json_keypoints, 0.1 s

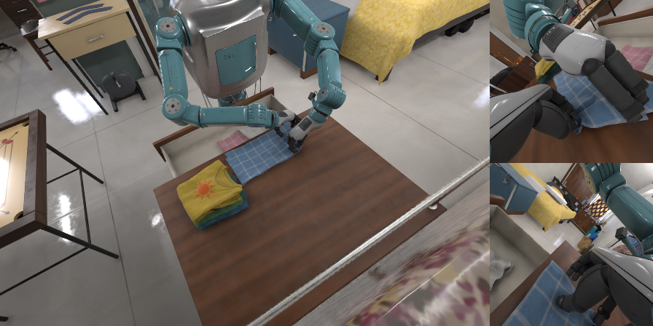R 543 -4 741, 0 20 -98, 0 98 20, 42, tips 15 18 125, 21 75 125, 4 76 125. L 632 -20 735, 0 -2 -100, 0 100 -2, 0, tips 17 -45 121, 22 -58 125, 4 -58 124. Base. Camera 1053 -409 1430, -55 21 -81, 51 85 -12
{"right": {"points": [543.1, -27.5, 858.9, 543.1, -34.1, 735.1, 543.4, 27.0, 747.5], "thumb": [15.2, 18.4, 124.5], "index": [21.3, 75.5, 125.4], "middle": [4.0, 76.1, 125.3]}, "left": {"points": [632.1, -18.3, 854.7, 632.0, -10.5, 734.5, 632.0, -30.5, 734.9], "thumb": [17.2, -44.7, 121.3], "index": [21.6, -58.4, 124.6], "middle": [4.3, -57.9, 123.9]}, "base": [0.0, 0.0, 0.000]}

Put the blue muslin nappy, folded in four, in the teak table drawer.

{"right": {"points": [544.0, -22.9, 857.4, 542.4, -36.3, 733.3, 549.6, 31.5, 745.1], "thumb": [15.1, 13.9, 124.5], "index": [21.3, 77.4, 125.5], "middle": [4.0, 78.0, 125.3]}, "left": {"points": [632.2, -18.5, 853.2, 631.9, -10.6, 733.1, 632.0, -30.6, 733.4], "thumb": [18.1, -60.6, 114.0], "index": [20.4, -44.7, 119.2], "middle": [4.5, -52.2, 121.6]}, "base": [-0.2, 0.0, 0.000]}
